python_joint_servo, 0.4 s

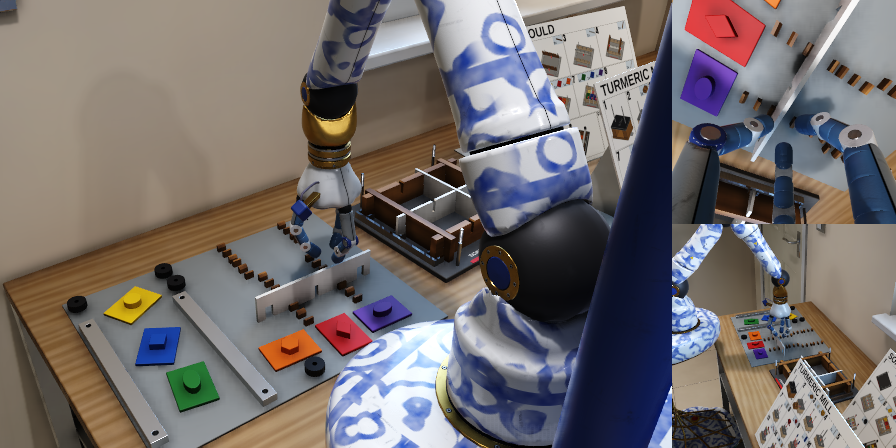R joints 18 34 -3 115 3 32 -11, 449 -139 79, -1 1 -100, 98 -19 -1, 24, tips 0 -20 146, 17 10 146, -18 10 147. Torso joints 507. Base. Camera -131 470 662, 57 -62 -54, -73 -68 1
arm.servo_j([0.307, 0.585, -0.045, 2.011, 0.054, 0.556, -0.200])
arm.gripper.move(0.024)
arm.move_thumb(0.000, -0.020, 0.146)
arm.move_index(0.017, 0.010, 0.146)
arm.move_middle(-0.018, 0.010, 0.147)
torso.move(0.507)
base.move(0.000, 0.000, 0.000)

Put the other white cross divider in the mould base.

arm.servo_j([0.312, 0.644, -0.040, 2.014, 0.059, 0.495, -0.204])
